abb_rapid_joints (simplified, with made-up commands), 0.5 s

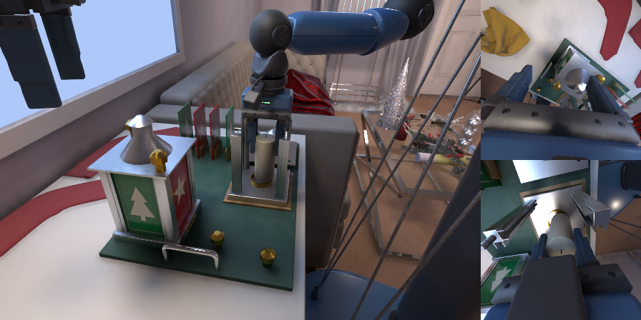R joints -20 -10 103 0 -93 125, 356 -115 900, 0 0 -100, -97 26 0, 44. L joints -14 37 73 1 -108 -155, 631 73 1096, 3 -2 -100, 18 -98 3, 94. Torso joints 845. Base. Camera 439 402 1179, -5 -86 -51, -100 6 0
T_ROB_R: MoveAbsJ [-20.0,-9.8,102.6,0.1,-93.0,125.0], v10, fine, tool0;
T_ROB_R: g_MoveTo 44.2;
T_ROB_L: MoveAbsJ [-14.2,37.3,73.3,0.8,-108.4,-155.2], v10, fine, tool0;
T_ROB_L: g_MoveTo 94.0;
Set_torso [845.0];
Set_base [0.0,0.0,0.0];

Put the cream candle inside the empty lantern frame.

T_ROB_R: MoveAbsJ [-19.2,-8.9,101.8,-0.1,-93.0,124.2], v20, fine, tool0;
T_ROB_R: g_MoveTo 36.0;
T_ROB_L: MoveAbsJ [-14.2,37.3,73.2,0.9,-108.3,-155.2], v10, fine, tool0;
